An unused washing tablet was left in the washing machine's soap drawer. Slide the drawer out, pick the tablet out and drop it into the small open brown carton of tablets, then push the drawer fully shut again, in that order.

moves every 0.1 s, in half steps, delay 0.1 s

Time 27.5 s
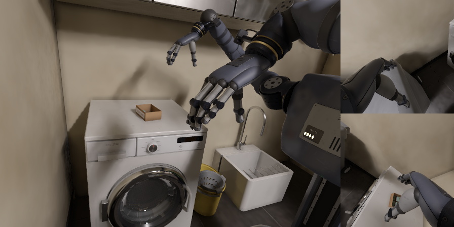C519 R513514459500600500406500465096t515488623i521606624m504606625r487607622l472604602e594507501 L526531338500600500594500535096t515512623i521394624m504394625r487393622l472396602e582497273

hold
Rm500498500
Ri498500500m500481499r500489501l500498501
Ri496500500m500456485r500458494l502476507
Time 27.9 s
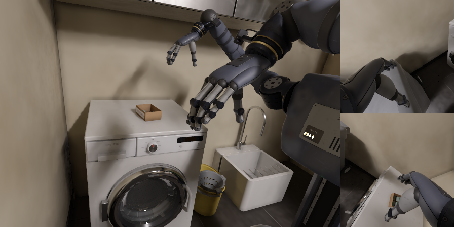C519 R513514459500600500406500465096t515488623i521606624m504606625r487607622l472604602e594507501 L526531338500600500594500535096t515512623i521394624m504394625r487393622l472396602e582497273

Ri495500500m502446462r502437467l506446496
Rm502461457r503451448l507440468
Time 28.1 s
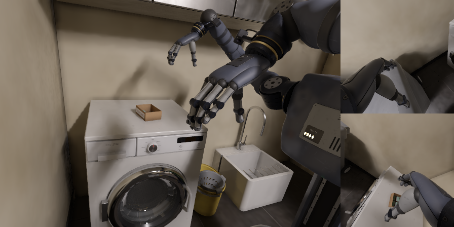C519 R513514459500600500406500465091t515488623i519605624m504582622r487588622l472597606e595507501 L526531338500600500594500535096t515512623i521394624m504394625r487393622l472396602e582497273

Ri498500500m502484470r502479458l505463455
Rl501490466
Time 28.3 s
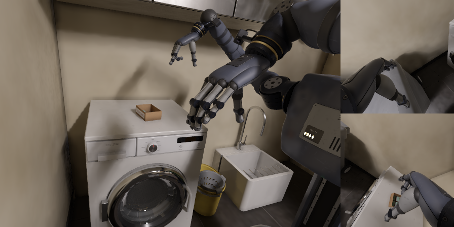C519 R513514459500600500406500465073t515488623i516604624m505548590r489542589l477548596e595507501 L526531338500600500594500535096t515512623i521394624m504394625r487393622l472396602e582497273

Rm500499494
Rt500501500i500499500m500500496r500501495l500501494
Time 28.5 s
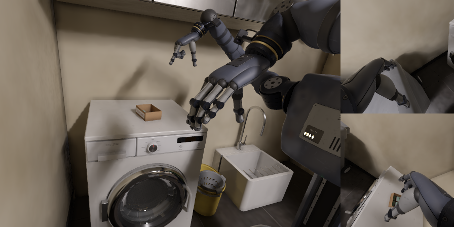C519 R513514459500600500406500465072t515488623i515605624m506544579r490540571l479538566e595507501 L526531338500600500594500535096t515512623i521394624m504394625r487393622l472396602e582497273

R498506495503492503500t500509501i500491501m500500497
R493514484508482507500t500514501i500488501
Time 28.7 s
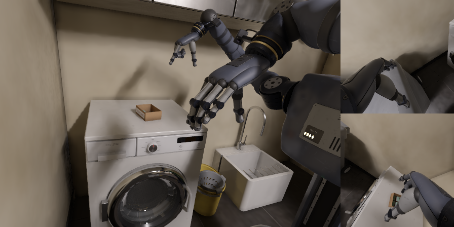C519 R513514459500600500406500465071t515488623i515605624m506544576r490540569l478538562e595507501 L526531338500600500594500535096t515512623i521394624m504394625r487393622l472396602e582497273

R489526474514470514500t500515501i500485501
R484536465520456519500t500513500i500486500
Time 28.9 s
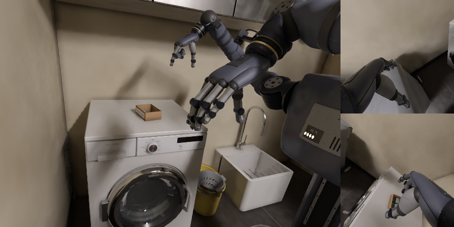C519 R513515457498600503409499459058t515497624i515596625m506544574r490540566l478539560e594508502 L526531338500600500594500535096t515512623i521394624m504394625r487393622l472396602e582497273

R481544460523448522500t500513500i500487500
R480546458523446522500t500513500i500488500
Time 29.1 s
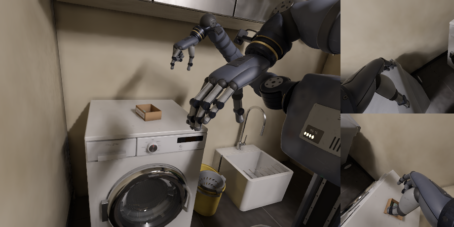C519 R511519454490599509416496446045t515505624i515587625m506544574r490540566l478539560e592511502 L526531338500600500594500535096t515512623i521394624m504394625r487393622l472396602e582497273

R482546458523448522500t500506500i500495500
R482546458523448522500t501518497i501483497m500500497r500500497l501501498
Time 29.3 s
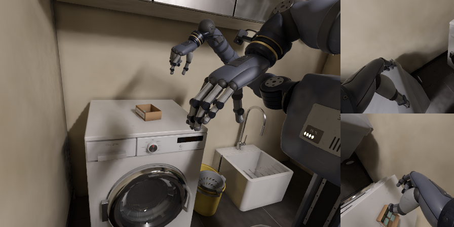C519 R508523450479597515429496430033t515513624i515579625m506544574r490540566l478539560e590515502 L526531338500600500594500535096t515512623i521394624m504394625r487393622l472396602e582497273

R481546460523446524500t500502500i500498500m500499500r500499500l501500500
R481546462523446524500t500501500i500498500m500500501r500500501
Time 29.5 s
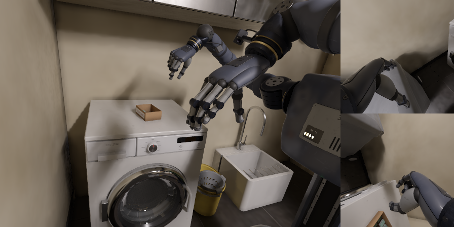C519 R505528446469593518444497417024t515519624i516573625m506544574r490540565l479539559e588517503 L526531338500600500594500535096t515512623i521394624m504394625r487393622l472396602e582497273

R481546462523446524500t499495501i499506501l500500501
R481546462523446522500
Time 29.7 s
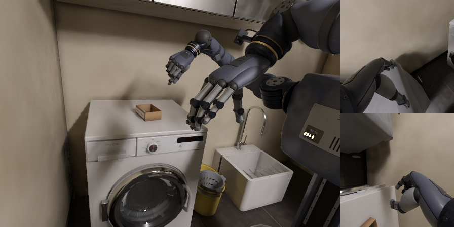C519 R503533442457588518462501407021t515521624i516572625m506543574r490540566l479539559e587518503 L526531338500600500594500535096t515512623i521394624m504394625r487393622l472396602e582497273

R479548461525446523500
R479552461527448524500
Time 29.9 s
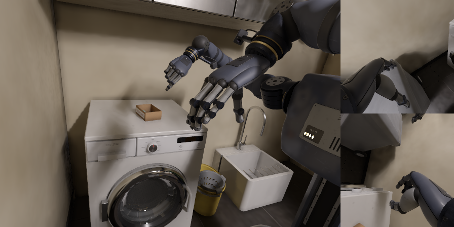C519 R500538437446583516481507402024t515520624i515574625m506544574r490540566l479539560e585519502 L526531338500600500594500535096t515512623i521394624m504394625r487393622l472396602e582497273

R475558460530450521500
R470566458538452519500
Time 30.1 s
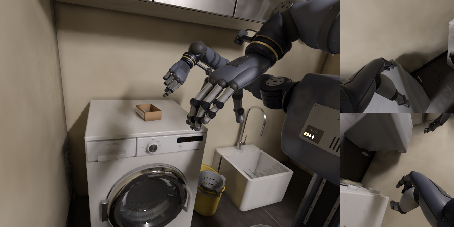C519 R498543433436576513499516401025t515519624i515575625m506544574r490540566l479539560e582521502 L526531338500600500594500535096t515512623i521394624m504394625r487393622l472396602e582497273

R462578455544460520500
R457590452551470518500
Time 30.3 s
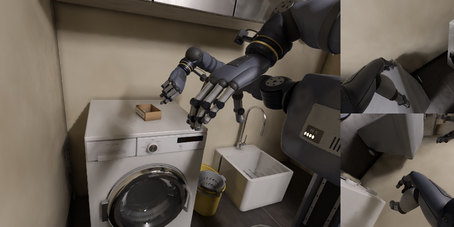C519 R494550429429570510515530406025t515519624i515575625m506544574r490540566l479539560e575526500 L527531338500600500594500535096t515512623i521394624m504394625r487393622l472396602e582497273

R452598453556480516500
R449602454559492515500
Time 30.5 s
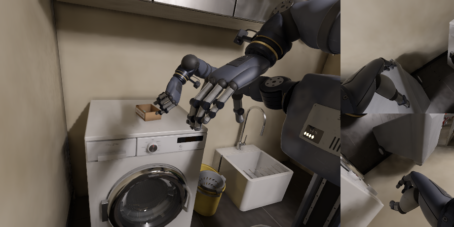C519 R489559424423562514524547415025t515519624i515575625m506544574r490540566l479539560e566533496 L526531338500600500594500535096t515512623i521394624m504394625r487393622l472396602e582497273

R449604456561502514500
R450604458561512514500
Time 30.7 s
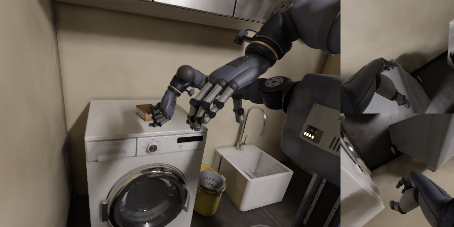C519 R483570419419554523524566428025t515519624i515575625m506544574r490540566l479539560e556543488 L526531338500600500594500535096t515512623i521394624m504394625r487393622l472396602e582497273

R449604460559518513500e425568386
R448604462559520513500e436560380
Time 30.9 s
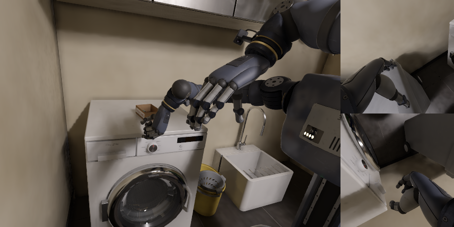C519 R478581415418544536519581444025t515519624i515575625m506544575r490540566l479539560e546552477 L526531338500600500594500535096t515512623i521394624m504394625r487393622l472396602e582497273

R449602465559522515500e448556376
R452600468557522514500
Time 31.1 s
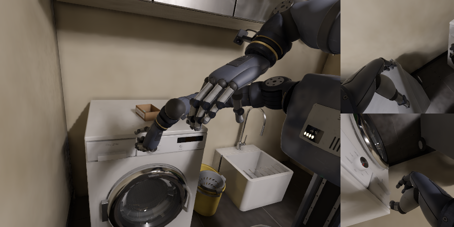C519 R472591412419531550512592462025t515519624i515575625m506544575r490540566l479539560e539558464 L526531338500600500594500535096t515512623i521394624m504394625r487393622l472396602e582497273

R459584473549518513500
R469562481535512510500
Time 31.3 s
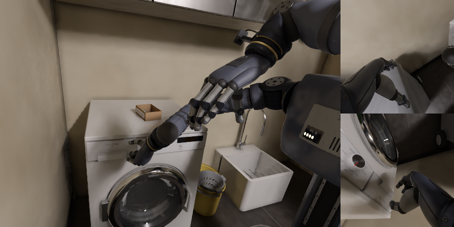C519 R467602409423515561505598482025t515519624i515575625m506544575r490540566l479539560e535564451 L526531338500600500594500535096t515512623i521394624m504394625r487393622l472396602e582497274

R482536491521508506500
R494514500
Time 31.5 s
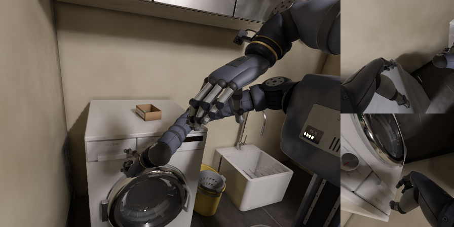C519 R463608406425503566501600496025t515519624i515575625m506544575r490540566l479539560e533568440 L526531338500600500594500535096t515512623i521394624m504394625r487393622l472396602e582497274

R499502502
hold
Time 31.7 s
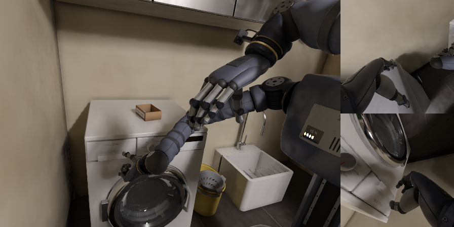C519 R463610406426500568500600500025t515519624i515575625m506544575r490540566l479539560e533568437 L526531338500600500594500535096t515512623i521394624m504394625r487393622l472396602e582497274

Rt500501500
R492506510t500504500i500498500
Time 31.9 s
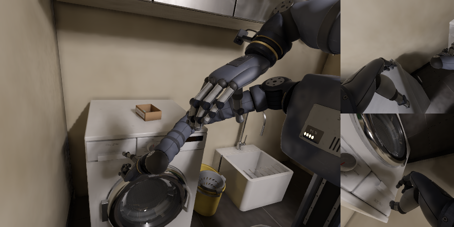C519 R463610406426500567500600500025t515519624i515575625m506544574r490540566l479539560e533568437 L526531338500600500594500535096t515512623i521394624m504394625r487393622l472396602e582497274

R478516522t501508499i501493499m500500498r500500498l500500498
R465524533t500503500i500498500m500500499r500500499l500500499
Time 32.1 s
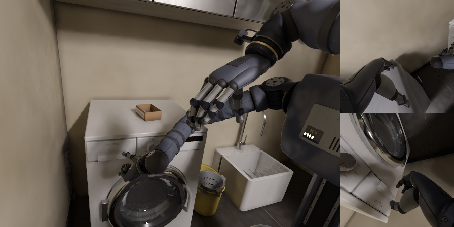C519 R462610407426500567500600500024t515520624i515574625m506544574r490540566l479539560e533568437 L526531338500600500594500535096t515512623i521394624m504394625r487393622l472396602e582497273

R458528539t500497500i500501500m500500501l500500501
R458524539i499503501m500500501r500500501l500500501
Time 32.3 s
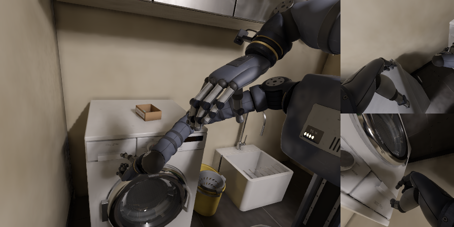C519 R459613410426500568500600500017t515525624i516571625m506544573r490540565l478539558e533569438 L526531338500600500594500535096t515512623i521394624m504394625r487393622l472396602e582497273

R462518536
R466510532
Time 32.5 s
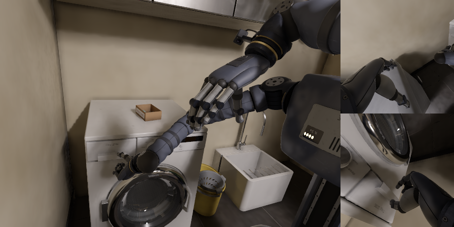C519 R454616414427500568500600500022t515521624i515573625m506544574r490540566l478539560e533569438 L526531338500600500594500535096t515512623i521394624m504394625r487393622l472396602e582497273

R470504527t500501500i500499500
R473502524t500505500i500494500
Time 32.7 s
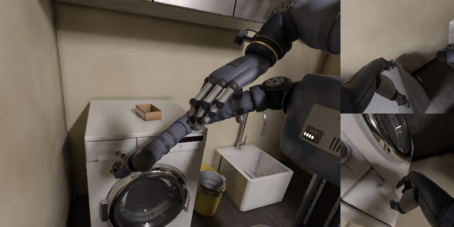C519 R450617418426500568500600500023t515520624i515574626m506544574r490540566l478539560e533569438 L526531338500600500594500535096t515512623i521394624m504394625r487393622l472396602e582497273

R479500520
R486500514t500504500i500494500
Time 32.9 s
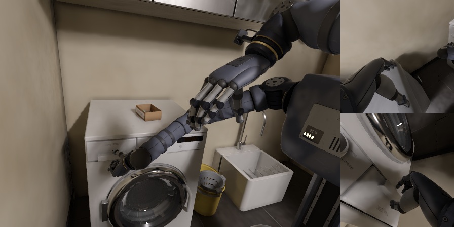C519 R447617420426500568500600500021t515522624i515572626m506544574r490540566l478539560e533568438 L526531338500600500594500535096t515512623i521394624m504394625r487393622l472396602e582497273

Rt500503500i500494499
Rt500503501i500494500
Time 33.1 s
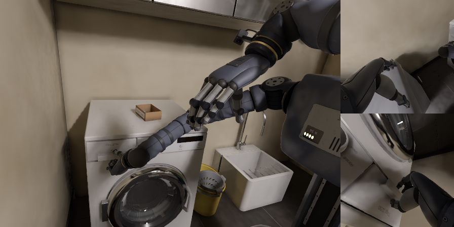C519 R446617422426500568500600500016t515525624i515568626m506544574r490540566l478539560e533568438 L526531338500600500594500535096t515512623i521394624m504394625r487393622l472396602e582497273

Rt500503500i500495500
Rt500504500i500495500
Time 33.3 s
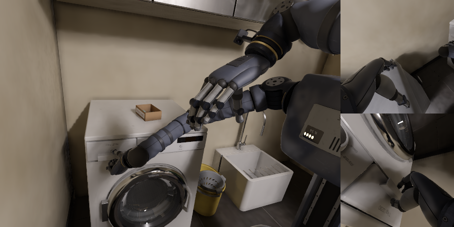C519 R445617422426500568500600500012t515527624i515565625m506544574r490540566l478539560e533568438 L526531338500600500594500535096t515512623i521394624m504394625r487393622l472396602e582497273

Rt500505500i501494500
Ri500499500
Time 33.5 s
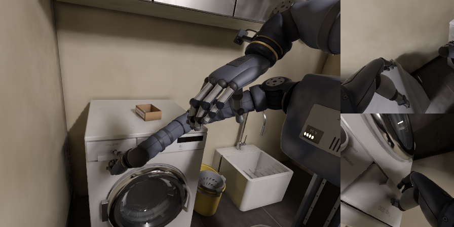C519 R445618422426500568500600500009t515529624i515562626m506544574r490540566l478539560e533568438 L526531338500600500594500535096t515512623i521394624m504394625r487393622l472396602e582497273

Rt500508498i501491497
Rt502522492i504477490m500500497r500500497l501500498
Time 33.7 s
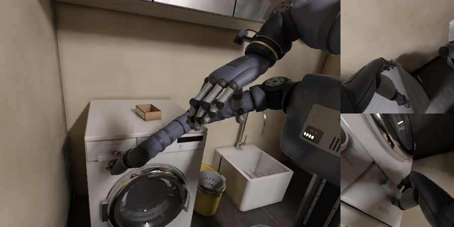C519 R445618422426500568500600500008t515530625i516561626m506544574r490540566l478539560e533568438 L526531338500600500594500535096t515512623i521394624m504394625r487393622l472396602e582497273

Rt504534484i507466482
Rt505536482i507466481m500500497r500500497l501501497
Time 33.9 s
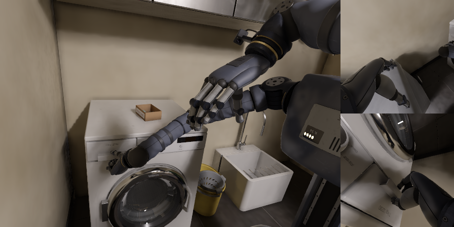C519 R445617422426500568500600500005t515531624i516559625m506544573r490540565l478539559e533568438 L526531338500600500594500535096t515512623i521394624m504394625r487393622l472396602e582497273

R504500489t506536482m500500497r500500497
R510502476i506469483m500500497l501500498
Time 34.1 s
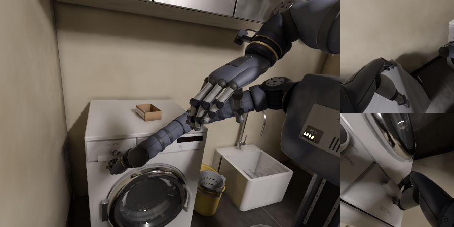C519 R445617423426499568499600500002t514533623i517556624m506544571r490540563l479539557e533568438 L526531338500600500594500535096t515512623i521394624m504394625r487393622l472396602e582497274

R518502455m500500497r500500497l500500498
R526502435m500500497l500500498
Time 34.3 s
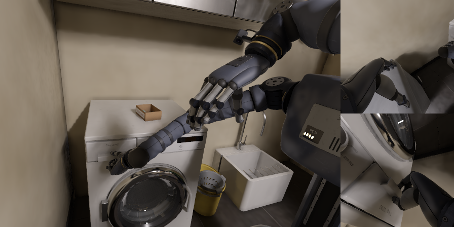C519 R446617421426499568499600501001t514533623i517556623m506544569r490540561l479540556e533568437 L526531338500600500594500535096t515512623i521394624m504394625r487393622l472396602e582497273

R533502418m500500497r500501497l500500498
R535502406
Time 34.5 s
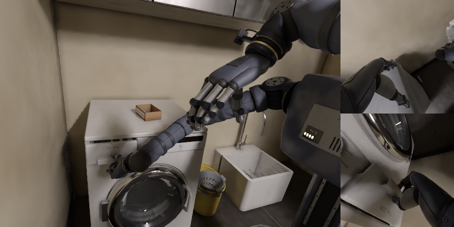C519 R448617415426499567499600501001t514533623i517556624m506544567r490540560l479540554e533569434 L526531338500600500594500535096t515512623i521394624m504394625r487393622l472396602e582497273

R537502401t507535483m500500497r500501498l500501498
R539502397
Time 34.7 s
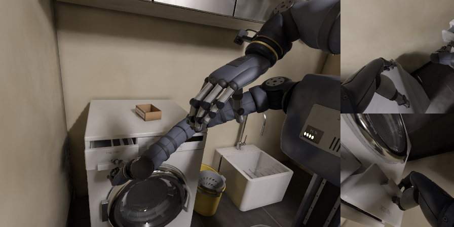C519 R452617405426499567499600501001t514533623i517556623m506544566r490541558l479540553e533570428 L526531338500600500594500535096t515512623i521394624m504394625r487393622l472396602e582497273

R539502402e504498426
R537502407t507535482i506470484m500501499r499501499l500501499
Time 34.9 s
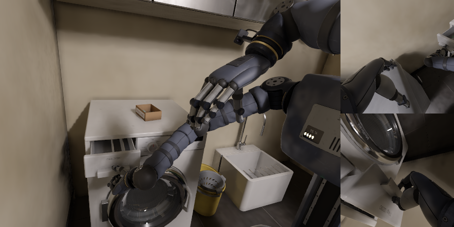C519 R456617395426498567499600501002t514533624i517555623m506544564r490541557l478541552e533571420 L526531338500600500594500535096t515512623i521394624m504394625r487393622l472396602e582497273

R530502424
R522502444t507534483i505472485r500501499
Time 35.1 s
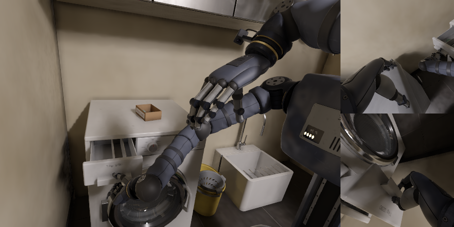C519 R459617385426498567498600501002t514533624i517555623m506544563r490542557l478541552e534570412 L526531338500600500594500535096t515512623i521394624m504394625r487393622l472396602e582497273

R512500470t503517494i502485494
R505502487t500500501i500499500m500499500r500499501l500499500
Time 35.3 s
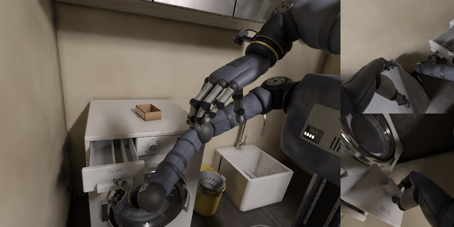C519 R462617378426498567498600501002t514533623i517555624m506545563r490542556l478542551e535571406 L526531338500600500594500535096t515512623i521394624m504394625r487393622l472396602e582497273

Rt500499500i500501500r500499501
Rt500498500i500502500
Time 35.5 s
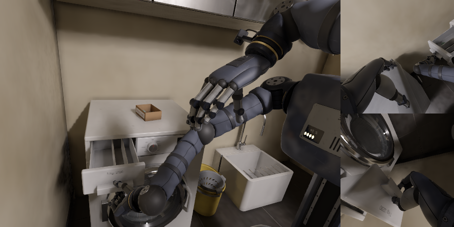C519 R462617377426499568499600501004t514531624i516556624m506545563r490542556l478541551e535571405 L526531338500600500594500535096t515512623i521394624m504394625r487393622l472396602e582497273

R500498500499500497500t500498499i500503500
Rt501493500i500510501m500500502r500500502l501500501
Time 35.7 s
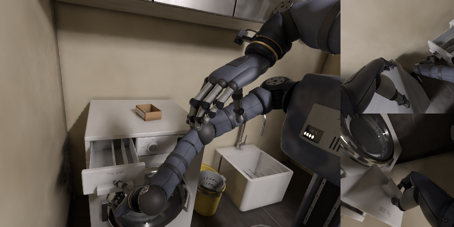C519 R463618377426500568499600500007t514529624i516558624m506544563r490541557l478541551e535571405 L526531338500600500594500535096t515512623i521394624m504394625r487393622l472396602e582497273

Rt501491500i499515501m500499507r500498503l501499505
Rt501494501i499511501r500499506
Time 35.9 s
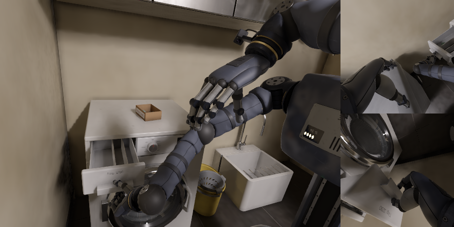C519 R463617377426500567500600500011t514527624i516562625m506544564r490541558l478541552e535570405 L526531338500600500594500535096t515512623i521394624m504394625r487393622l472396602e582497273

Ri499504500m500500506l500499503
Rm500500505l500500502
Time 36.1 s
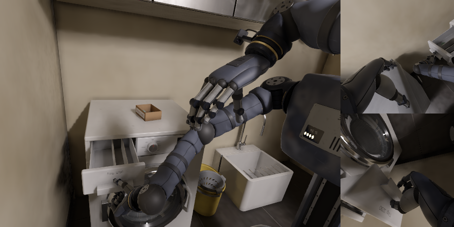C519 R463617377426500568500600500021t514521624i515572625m506543569r490540561l478540555e535570405 L526531338500600500594500535096t515512623i521394624m504394625r487393622l472396602e582497273

Rr500500502l500500502
Rr500500502
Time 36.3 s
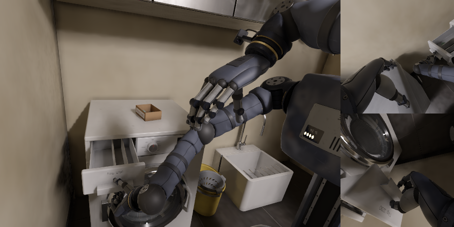C519 R463617377426500568500600500022t515521625i515572625m507543572r490540563l478539557e535570405 L526531338500600500594500535096t515512623i521394624m504394625r487393622l472396602e582497273

Rr500500502l500500502
Ri500501500
